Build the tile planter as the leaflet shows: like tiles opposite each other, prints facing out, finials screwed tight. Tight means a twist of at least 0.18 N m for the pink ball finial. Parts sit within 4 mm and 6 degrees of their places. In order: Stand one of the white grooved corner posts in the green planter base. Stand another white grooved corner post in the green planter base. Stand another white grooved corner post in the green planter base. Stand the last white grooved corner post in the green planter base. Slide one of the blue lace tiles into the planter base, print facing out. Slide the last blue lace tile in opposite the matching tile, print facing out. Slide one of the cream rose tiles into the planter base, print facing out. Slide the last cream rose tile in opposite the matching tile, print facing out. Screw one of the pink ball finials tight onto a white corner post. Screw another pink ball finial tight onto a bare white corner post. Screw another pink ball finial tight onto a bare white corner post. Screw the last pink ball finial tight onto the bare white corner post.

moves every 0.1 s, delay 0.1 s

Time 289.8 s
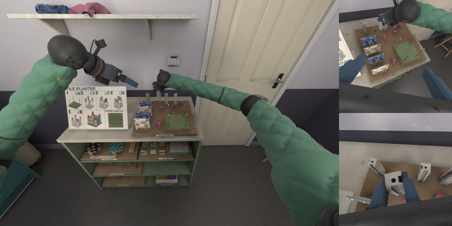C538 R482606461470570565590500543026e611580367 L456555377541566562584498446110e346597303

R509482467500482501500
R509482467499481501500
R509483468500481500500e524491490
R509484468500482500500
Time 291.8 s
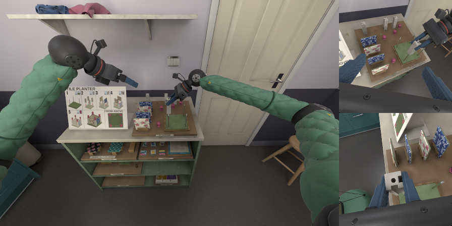C537 R499597401428570498498500600026e650578345 L456555378541566562584498446110e346597303

hold
hold
R498499498
R497499498
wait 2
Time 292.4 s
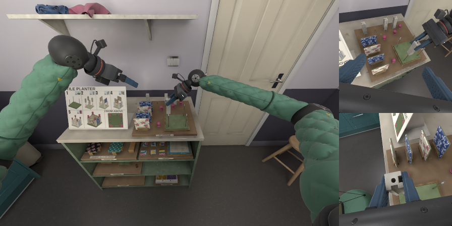C537 R499597401428570498498500600026e649578345 L456555378541566562584498446110e346597303

hold
R499499499
R499501499
R499503498
R500503498
R500503498
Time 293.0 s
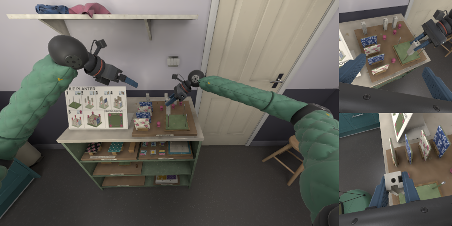C537 R499598401428569498498500600026e649579345 L456555378541566562584498446110e346597303

R499503499
R499503499
R499503499
R499503499
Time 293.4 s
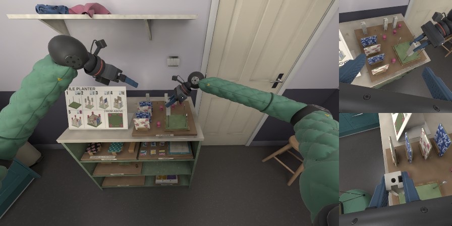C537 R499601401428570498498500600026e649580344 L456555378541566562584498446110e346597303

R499503498
R500502498
hold
hold
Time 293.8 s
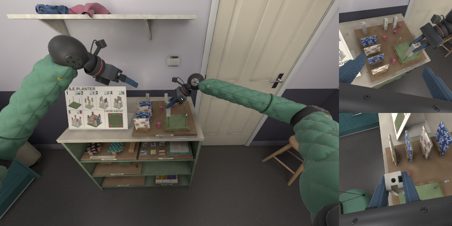C537 R499602401428570498498500600026e649580344 L456555378541566562584498446110e346597303

R499498499
hold
R499502499
R499509499
R499517499
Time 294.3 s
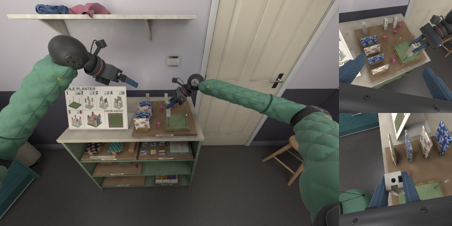C537 R499604401428570498498500600026e649581344 L456555378541566562584498446110e346597303

R500527498
R500533498
R500535499
R499531499e495513500
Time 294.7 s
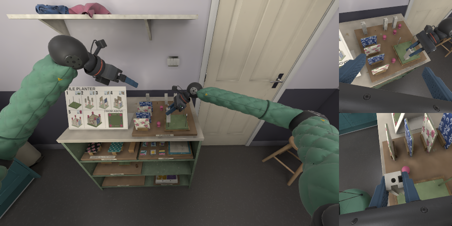C537 R499618401428569498498500600026e649587342 L456555378541566562584498446110e346597303

R499524498e494508502
R499515499e495507502
R500511499e494508502
R500506499
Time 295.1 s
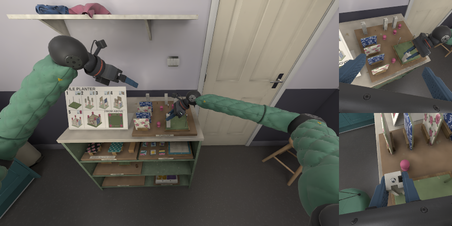C537 R499628401428570498498500600026e649590341 L456555378541566562584498446110e346598303

hold
hold
hold
R499499499500500499529
hold
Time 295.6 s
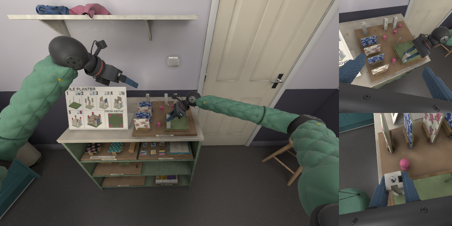C537 R499628401428570499498500600026e649590342 L456555378541566562584498446110e346598303

hold
hold
hold
hold
